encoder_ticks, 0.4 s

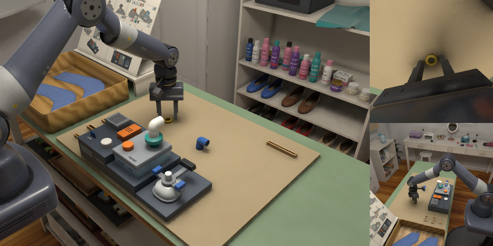R joints -1 61 63 0 56 135, 625 9 35, -1 -1 -100, -72 69 0, 43. Torso joints 537. Base. Camera -69 -800 716, 58 60 -56, 71 -70 -2
2036,2746,2764,2043,2687,3584,43,537,0,0,2048

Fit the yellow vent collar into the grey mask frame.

2037,2758,2764,2043,2674,3583,43,538,0,0,2048
